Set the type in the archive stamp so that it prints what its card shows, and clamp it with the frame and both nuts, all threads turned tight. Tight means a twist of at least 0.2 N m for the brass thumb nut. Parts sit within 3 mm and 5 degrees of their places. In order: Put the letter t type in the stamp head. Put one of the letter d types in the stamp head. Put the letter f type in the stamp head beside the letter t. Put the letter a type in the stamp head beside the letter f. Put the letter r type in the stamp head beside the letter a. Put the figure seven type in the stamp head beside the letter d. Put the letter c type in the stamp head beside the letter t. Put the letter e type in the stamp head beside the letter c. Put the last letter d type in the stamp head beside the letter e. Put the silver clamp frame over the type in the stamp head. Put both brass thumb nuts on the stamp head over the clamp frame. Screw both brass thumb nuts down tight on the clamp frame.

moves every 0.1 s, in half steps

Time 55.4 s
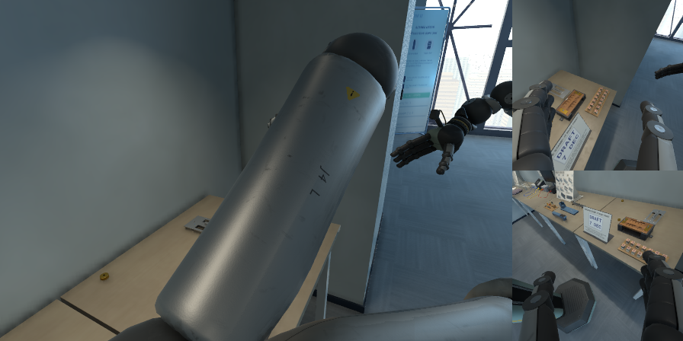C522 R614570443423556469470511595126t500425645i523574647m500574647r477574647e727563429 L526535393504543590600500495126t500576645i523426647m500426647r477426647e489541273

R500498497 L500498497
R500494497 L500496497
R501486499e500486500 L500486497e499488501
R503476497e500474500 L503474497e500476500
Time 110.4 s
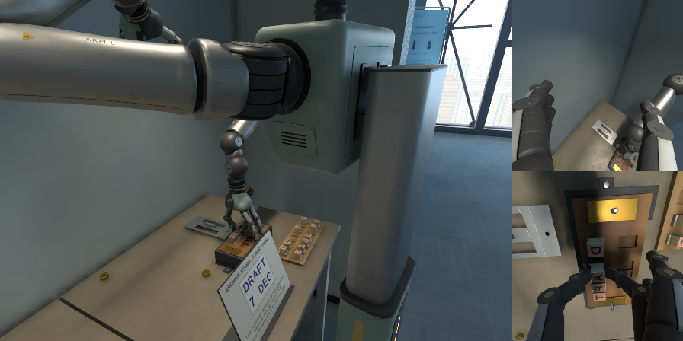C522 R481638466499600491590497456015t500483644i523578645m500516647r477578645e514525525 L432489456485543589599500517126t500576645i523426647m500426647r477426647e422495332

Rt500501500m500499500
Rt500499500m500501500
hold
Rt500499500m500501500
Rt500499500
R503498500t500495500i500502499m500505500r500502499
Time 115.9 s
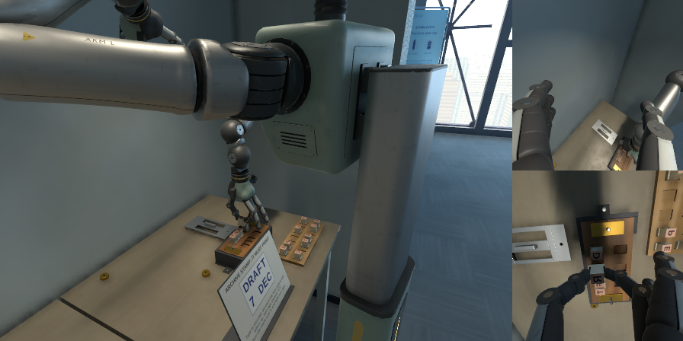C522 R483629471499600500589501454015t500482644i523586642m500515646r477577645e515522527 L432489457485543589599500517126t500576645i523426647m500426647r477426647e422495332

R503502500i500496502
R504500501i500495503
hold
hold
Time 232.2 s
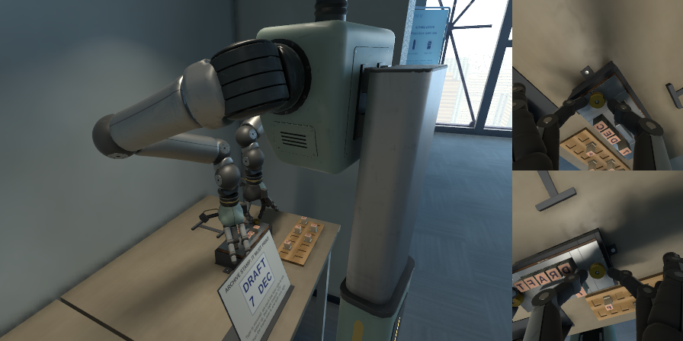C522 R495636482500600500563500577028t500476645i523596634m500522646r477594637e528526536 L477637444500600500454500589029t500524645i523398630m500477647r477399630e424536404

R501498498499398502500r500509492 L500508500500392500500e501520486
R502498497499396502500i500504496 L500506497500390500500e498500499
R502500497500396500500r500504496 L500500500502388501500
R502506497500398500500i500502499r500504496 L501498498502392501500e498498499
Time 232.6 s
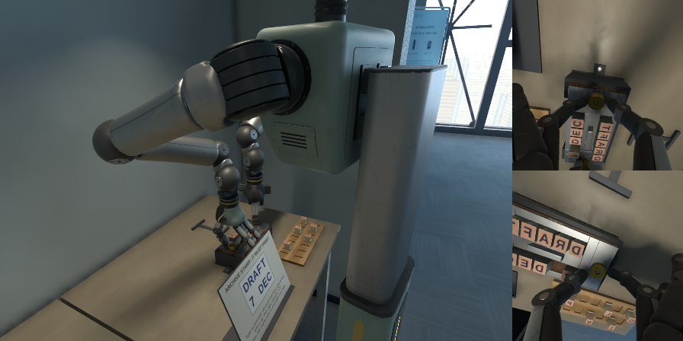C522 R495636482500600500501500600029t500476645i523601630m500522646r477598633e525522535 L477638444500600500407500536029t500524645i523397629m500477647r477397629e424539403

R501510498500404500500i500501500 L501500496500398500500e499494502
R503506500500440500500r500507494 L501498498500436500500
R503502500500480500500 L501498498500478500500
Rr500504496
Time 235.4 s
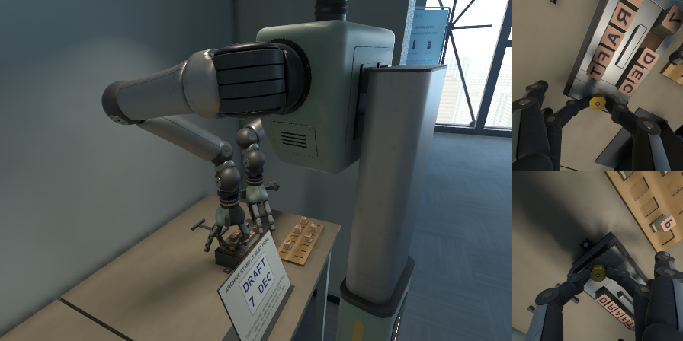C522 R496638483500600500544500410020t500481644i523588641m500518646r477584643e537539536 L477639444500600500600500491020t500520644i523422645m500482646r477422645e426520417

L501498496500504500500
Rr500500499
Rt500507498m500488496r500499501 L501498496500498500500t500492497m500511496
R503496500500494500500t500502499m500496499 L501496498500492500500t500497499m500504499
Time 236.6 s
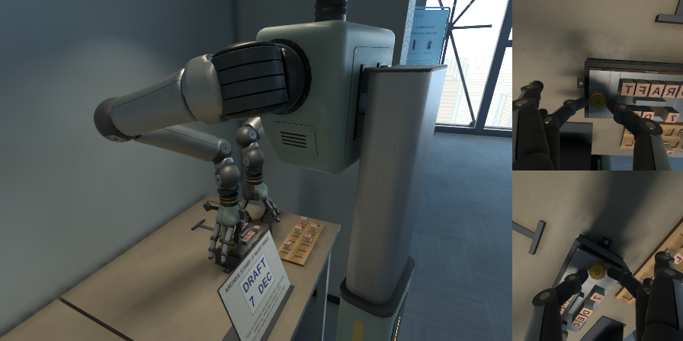C522 R495636483500600500597500524028t500477645i523588641m500522647r477580646e532532536 L478637444500600500537500593028t500523645i523413640m500478646r477412640e424528410

R500496497500388500500i500508494r500520486 L500498500500394500500i500485490r500485490
R501498498500388500500i500511492r500518488 L500500500500394500500i500490493r500490493
R502498497497384500500m500501500r500510493e481472496 L500502500500392500500t500501500i500493495r500493495
R502498497497386500500t500499500i500507494 L500504500500394500500i500496496r500496497
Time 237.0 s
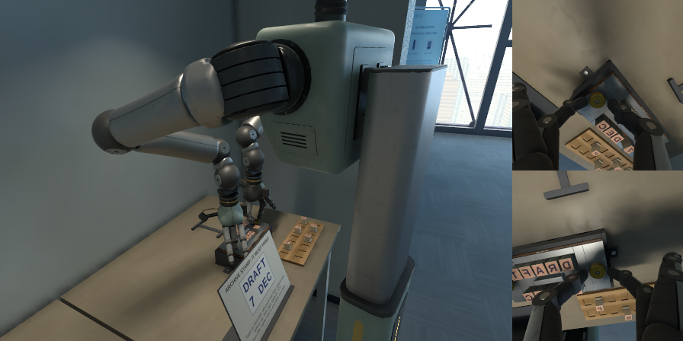C522 R495636482500600500546500589028t500476645i523597634m500522647r477597634e528526536 L477637444500600500460500592029t500524645i523399631m500478646r477399631e423534405

R501498498500384500500i500507494r500504496 L501504498500392500500r500498498e502522487
R502498497500386500500i500504496 L501502498500394500500i500498498
R502500497500392500500i500504496 L500500500500394500500r500499499e501506496
R501502498500424500500r500503498 L498500499500394500500r500497497e502498501
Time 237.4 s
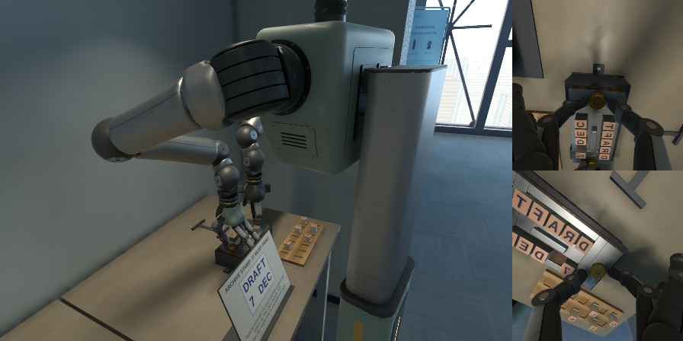C522 R495636482500600500468500595030t500476645i523601630m500523647r477596634e524521534 L477638444500600500406500535029t500524645i523397629m500478646r477400632e424538403

R501504498500454500500 L500498497500398500500
R503504500500480500500r500504497 L501498498500426500500
Rr500504496 L501498498500458500500
L503498500500482500500
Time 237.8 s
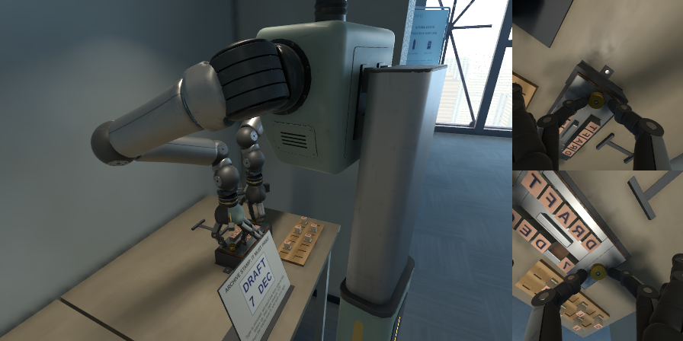C522 R495637482500600501456500590030t500475645i523602629m500523647r477600632e522520533 L477638444500600500400500490029t500524645i523397629m500477646r477400631e424539402

Rr500504497
L501500498
Rr500503497
hold
hold
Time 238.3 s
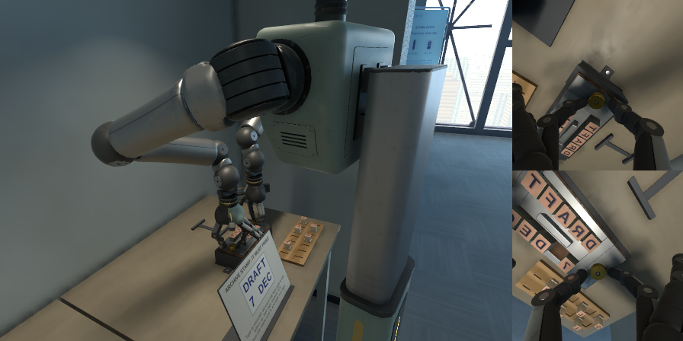C522 R495637482500600500456500590030t500475645i523602629m500523647r477602629e522520533 L477638444500600500401500488029t500524645i523397629m500477646r477400631e424539401

R500498500t500503500m500497500 Lt500497500m500503500r500498498e500490510
Rt500507500m500493500 L503498500t500494500m500506500e499482514
R500498500499502502500t500510500m500490500 Lt500491500m500509500e500480517
Rt500504499m500494498 L500498500502502501500t500498500i500501501m500504499
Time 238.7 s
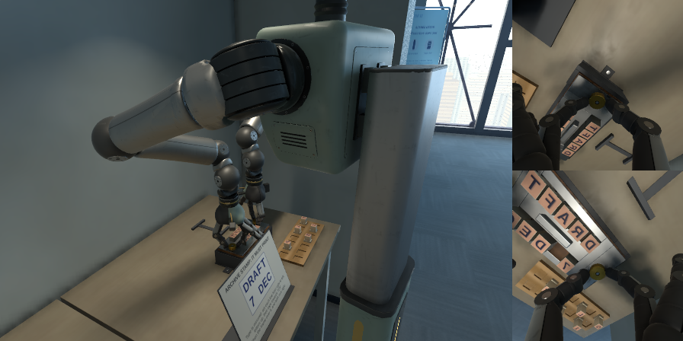C522 R495637482500600500457500590022t500480645i523602629m500519647r477602629e523520534 L477638444500600500401500488023t500520645i523397629m500480647r477401632e424537404

R500498500500506500500t500515494i500497503m500477489r500496504 L501498498500506500500t500489495i500504504m500520491r500499499e500490507
R500500500501518498500t500526486i500495504m500461476r500494505 L501498498500516500500t500478488i500506505m500536479r500502502
R501500498500548500500t500531482i500494505m500456470r500494505 L500498500500540500500t500470483i500506505m500544470r500505504
R500500500500580500500i500494505r500494505 L501498498500562500500t500472484i500506505m500543471r500506505
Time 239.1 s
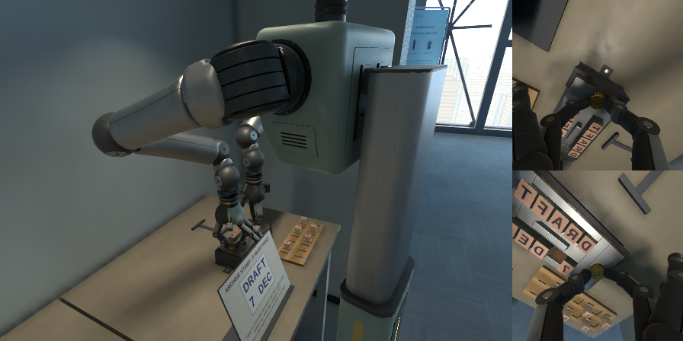C522 R495636483500600500473500596008t500486642i523598633m500512644r477597634e524521534 L477638444500600500400500504016t500516643i523403633m500483645r477403634e424535405

R504504498500594500500t500525486i500494505m500462474r500494505 L501500498499572502500t500473486i500506505m500543472r500506504
R502504497500596500500i500493505m500461473r500493505 L498504499499570502500i500507505m500539474r500505503
R502504497501598498500i500493504e513522502 L498504499500546500500r500503502e500502500
R502504497501598498500i500493504r500497502
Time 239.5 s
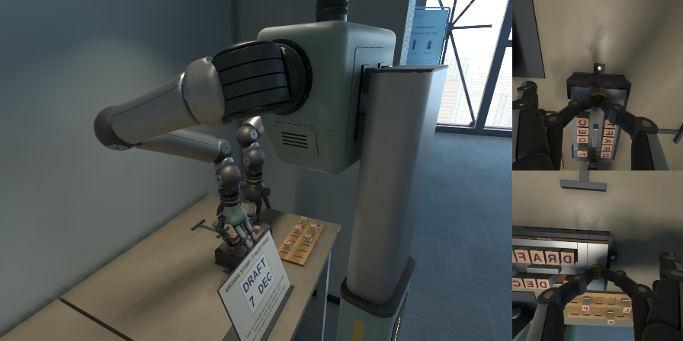C522 R495636483499600500533500594008t500486642i523591638m500512644r477591639e528525536 L478637444500600500411500546009t500513641i523409639m500487644r477413641e424533407

R501504496500598500500i500493504r500496502 Li500504503
R500504497500598500500t500525486i500493504r500496503 Li500505503
R500504497500600500500i500493504r500496502 Li500503502r500498498
R500504497500590500500
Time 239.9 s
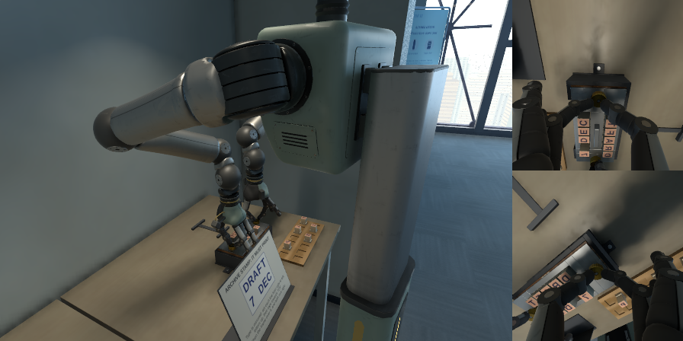C522 R496636483500600500587500549008t500486642i523583643m500513644r477587641e532530537 L478637444500600500413500548009t500513642i523414642m500487644r477414642e424533406

R498504499500558500500i500496502m500460473r500499500
R498504499500522500500r500497501
hold
Rr500496502
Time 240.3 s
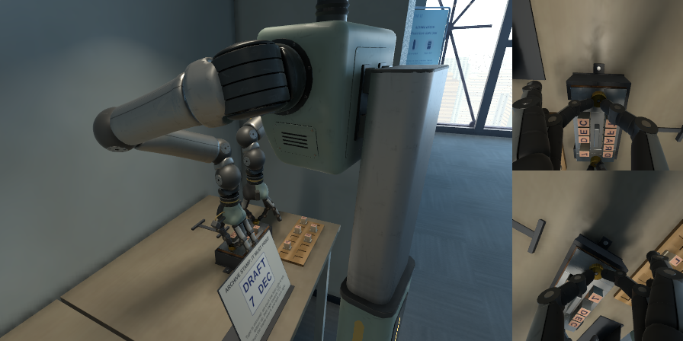C522 R496636483500600500599500516008t500486642i523578645m500513644r477582643e533532537 L478637444500600500413500548009t500513642i523414642m500487644r477416643e424533406

R497504498500506500500r500496502 L497504500500506500500
R498504499500536500500 L498504499500534500500
R498504499500566500500e507510500 L498504499500566500500
R498504499500580500500 L498504499499580502500
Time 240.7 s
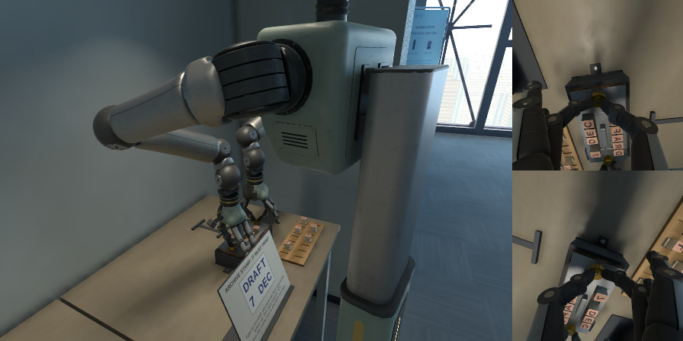C522 R496636483500600500600500491008t500486642i523578645m500513644r477579645e534533537 L478637444500600500428500569009t500513642i523414642m500487644r477416643e424531407

R498504499502578501500 L498504499500578503500
R498504499502552501500 L498504499500550500500
L497504500500518500500
hold
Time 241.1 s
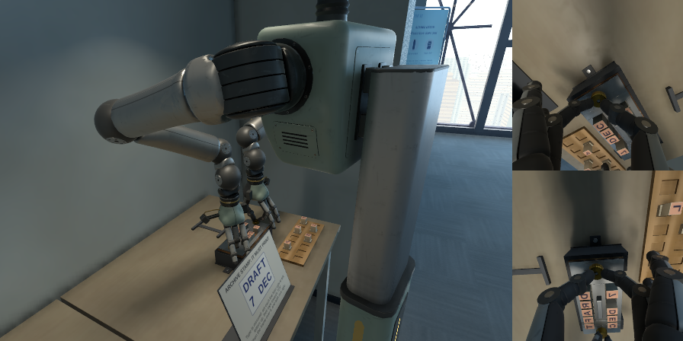C522 R496636483500600500589500455008t500486642i523578645m500513644r477579645e535535537 L478637444500600500458500591009t500513642i523414642m500487644r477416643e424529409

hold
R497504500500526500500 L499504502500534500500
R497504500500552500500 L500504500500570500500e502480517
R497504500500560500500 L500504500500582500500
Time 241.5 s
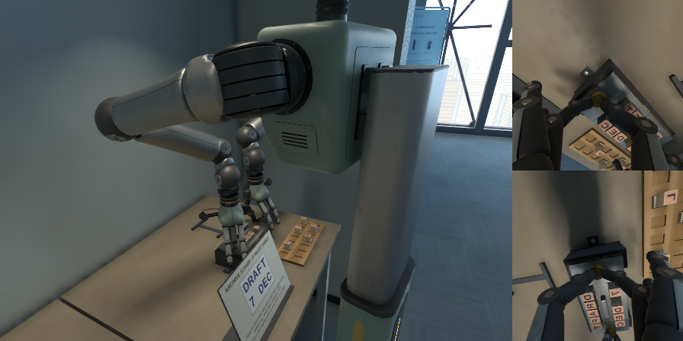C522 R496636482500600500580499440008t500487642i523578645m500513644r477579645e536537537 L478637444500600500481500598009t500513642i523414642m500487644r477416643e424527411

R499504502502558501500 L500504500500578500500
R499504502502538501500 L500504500500550500500
L500504500502520501500
hold
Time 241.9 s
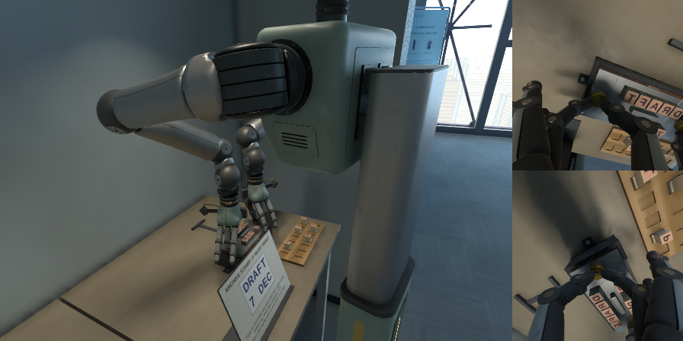C522 R496636482500600500561500421008t500487642i523578645m500513644r477579645e537538536 L478637444500600500519500598009t500513642i523414642m500487644r477416643e424524413

hold
R499504502502524501500 L500504500500524500500
R499504502502542501500e496496499 L500504500500550500500
R499504502500532500500 L500504500500560500500
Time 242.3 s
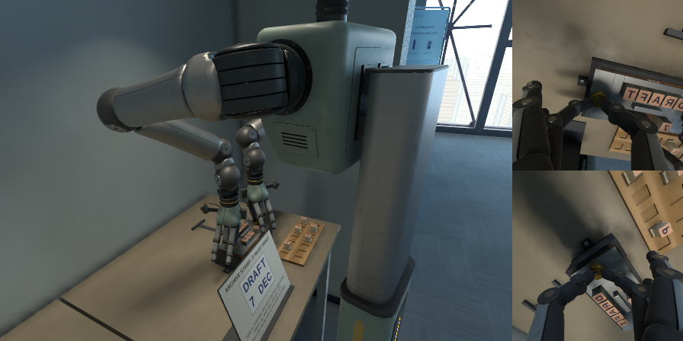C522 R496636482500600500549500413008t500486642i523578645m500513644r477579645e537538536 L478637444500600500536500593009t500513642i523414642m500487644r477416643e424523414

L502504501500558500500
L502504501500536500500
hold
hold
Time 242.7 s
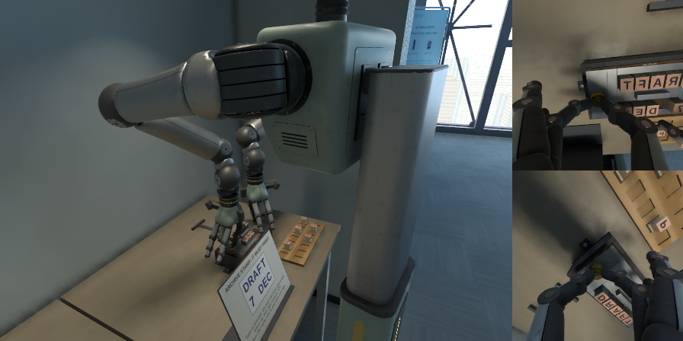C522 R496636482500600499545499411008t500487642i523578645m500513644r477579645e536538536 L477637444500600500560500580009t500513642i523414642m500487644r477416643e425521415

L502504501500526500500
L502504501500550500500e503508500
L503504500500558500500
L503504500502556501500
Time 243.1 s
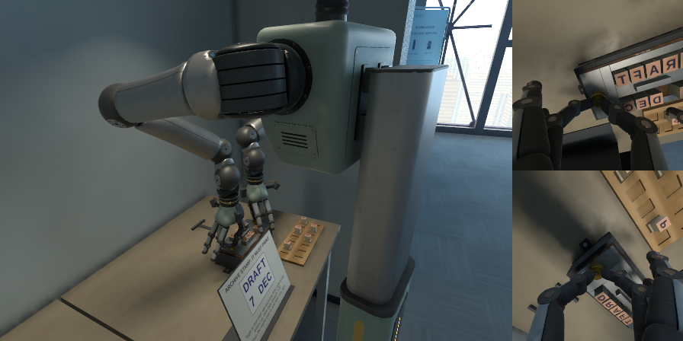C522 R496636482500600499545499411008t500487642i523578645m500513644r477579645e536538536 L477637444500600500580500560009t500513642i523414642m500487644r477416643e425521415

L503504500500536500500
L503504500500514500500
L503504500500504500500
hold
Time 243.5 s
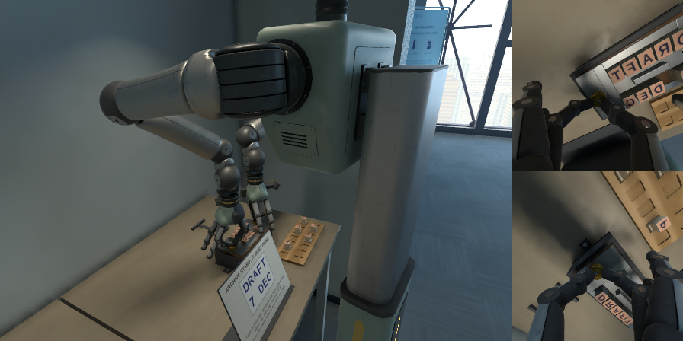C522 R496636482500600499545499411008t500487642i523578645m500513644r477579645e536538536 L477637444500600500588500547009t500513642i523414642m500487644r477416643e425520416

L503504500500506500500
L503504500500520500500
L503504500500532500500e500508497
L503504500500524500500
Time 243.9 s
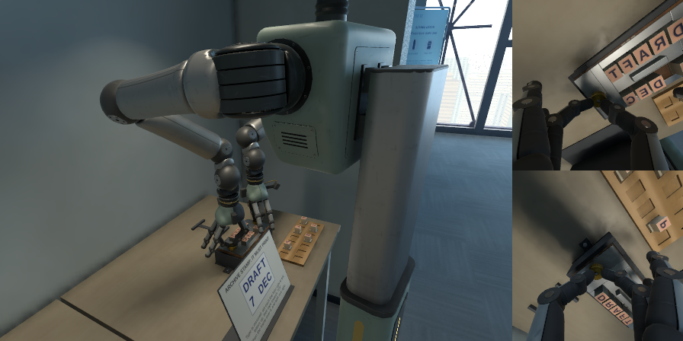C522 R496636482500600499545499411008t500487642i523578645m500513644r477579645e536538536 L477637444500600500593500536009t500513642i523414642m500487644r477416643e425520416

hold
L503504500500504500500
hold
Rm500461473 Lr500495497
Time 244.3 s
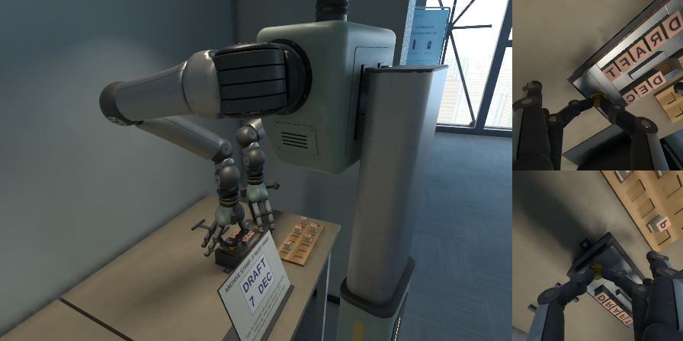C522 R496636482500600499545499411008t500487642i523578645m500513644r477579645e536538536 L477637444500600500594500533009t500513642i523414642m500487644r477416643e425520416

Rt500517492i500506497m500470483r500506497 Lt500485493i500496497m500529484
Rt500502499i500514492m500491496r500514492 Lt500502500i500492495m500506497r500490493
Rt500491503i500522485m500508502r500519488 Lt500514503i500486489m500488502r500487491
Rt500488503i500518487m500511502r500516489 Lt500517504i500487490m500485503
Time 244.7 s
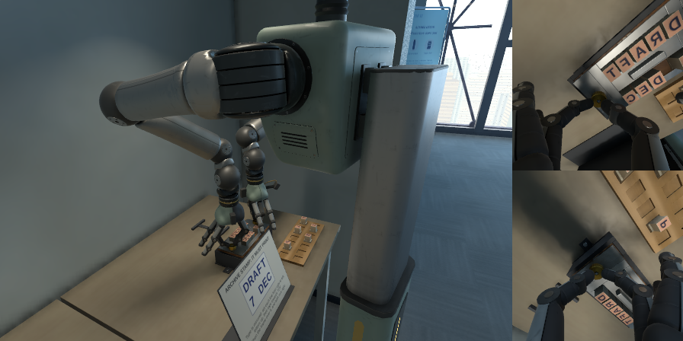C522 R496636482500600499544499410010t500486642i523595635m500514644r477594636e536538536 L477637444499600500595501532014t500515641i523404635m500483645r477407638e425520416

Rt500486504m500513503r500512491 Lt500519504m500483503r500491493
Rt500485504i500505496 Lt500520504m500492501
Rt500487503m500502501 Li500499499m500498500
Rt500497501m500499500 Lt500502500m500501500r500496496
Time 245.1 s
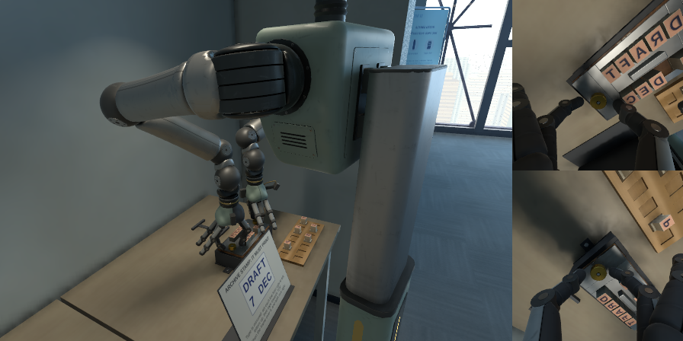C522 R496637483500600500544500410035t500472646i523603629m500525647r477603629e536538536 L477638444500600500595500532044t500533645i523398630m500472647r477402633e425520416

R502500497500494500500t500502500 L502496497t500497500
R501500498500482500500t500504499 L502492497t500496500i500498498r500496496
R500498500500446500500m500499500 L501484498i500498498r500498498
R500498500500408500500 L501476498
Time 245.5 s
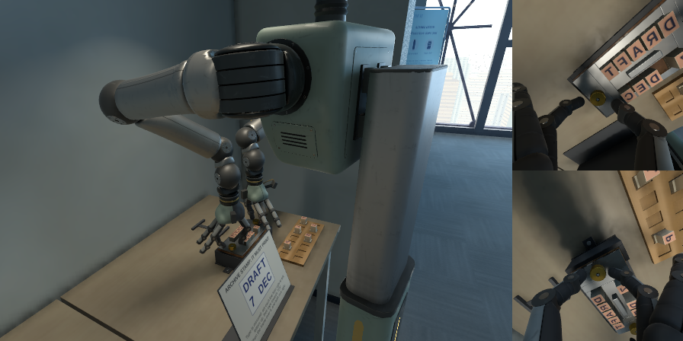C522 R496637483500600500567499426031t500475645i523603629m500523647r477603629e536537536 L477635444500600500595500532040t500530645i523399631m500473647r477403634e425519416

R498498499499390502500e482472501 L501468498
R500498497499384502500 L498460499
R500496497499388502500 L488446503
R501494498500386500500 L472432507503498502500i500497497
